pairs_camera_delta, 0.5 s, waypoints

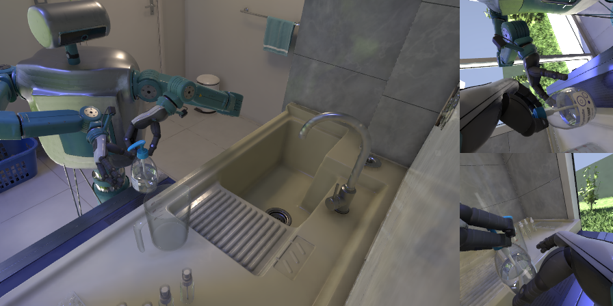R -309 50 886, 81 55 20, -19 57 -80, 96, tips 15 -12 123, 21 106 124, 4 106 125. L -255 -5 849, -2 98 -19, 100 4 9, 24, tips 15 -26 124, 20 -65 125, 3 -66 125. Camera 687, 8 -80 -59

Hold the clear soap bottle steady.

R: position x=+49 y=+29 z=+22 rotation rx=+0.0 ry=+0.0 rz=-1.1 thumb thumb_x=+0 thumb_y=+0 thumb_z=+0 index index_x=+0 index_y=+0 index_z=+0 | L: position x=+0 y=-1 z=-1 rotation rx=-0.1 ry=+0.0 rz=+0.0 grip=-15 thumb thumb_x=+2 thumb_y=-36 thumb_z=-16 index index_x=+0 index_y=+25 index_z=-10 middle middle_x=+1 middle_y=+14 middle_z=-6
